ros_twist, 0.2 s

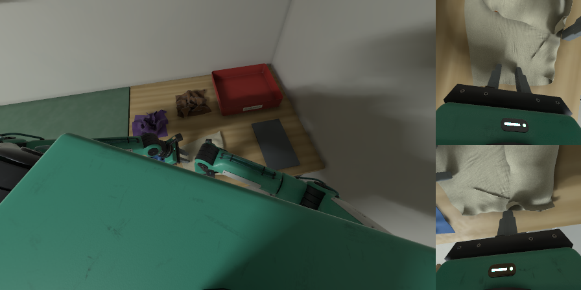R 335 131 30, 0 0 -100, 49 -87 0, 0. L 385 270 17, 26 -46 -85, -87 -49 0, 30. Base. Head 18 62. Camera 114 22 780, 44 14 -88, 31 -95 0

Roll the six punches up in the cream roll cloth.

right_twist: {linear: {x: -0.031, y: 0.022, z: 0.002}, angular: {x: 0.00, y: 0.00, z: 0.00}}
right_gripper: {position: 0.000}
left_twist: {linear: {x: 0.000, y: 0.000, z: 0.000}, angular: {x: 0.00, y: 0.00, z: 0.00}}
left_gripper: {position: 0.030}
cmd_vel: {linear: {x: 0.000, y: 0.000}, angular: {z: 0.00}}
head: {pan: 0.00, tilt: 0.00}
